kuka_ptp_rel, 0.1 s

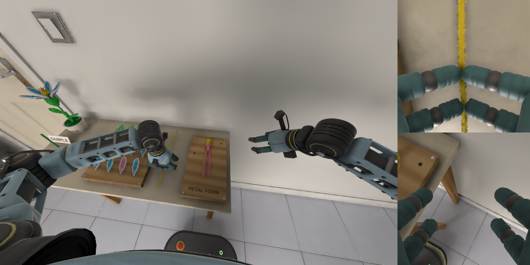R joints 44 71 -46 135 -119 66 -58, 468 -188 119, 54 29 -79, 46 -89 0, 60, tips 19 -38 131, 19 38 131, -19 38 131, -19 -37 131. L joints 50 56 -66 125 -117 92 -27, 384 186 -4, 6 0 -100, -2 -100 0, 0, tips 19 6 109, 19 -10 109, -19 -8 109, -19 9 109. Torso joints 604. Base. Head 7 48. Camera 131 9 522, 66 8 -75, 12 -99 0

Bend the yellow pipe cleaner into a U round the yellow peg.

R: GRIP(60.5)
L: PTP_REL {A1 0.82, A2 0.16, A3 0.40, A4 0.92, A5 -0.22, A6 -0.32, A7 -1.94}
